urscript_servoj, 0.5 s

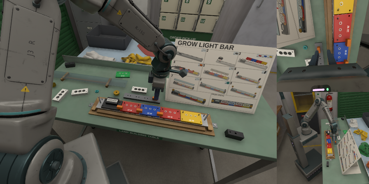R joints 35 36 -49 111 36 49 26, 199 -446 69, 0 0 -100, -77 64 0, 28. Torso joints 495. Base. Camera -132 -162 509, 62 -35 -71, -48 -88 1
servoj([0.6162, 0.6270, -0.8497, 1.9410, 0.6222, 0.8582, 0.4607])
rq_move(190)
set_torso([0.495])
set_base([0.000, 0.000, 0.0000])

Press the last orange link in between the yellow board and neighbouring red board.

servoj([0.6250, 0.6747, -0.8133, 1.9083, 0.6569, 0.8432, 0.4736])
set_base([0.000, 0.000, -0.0002])
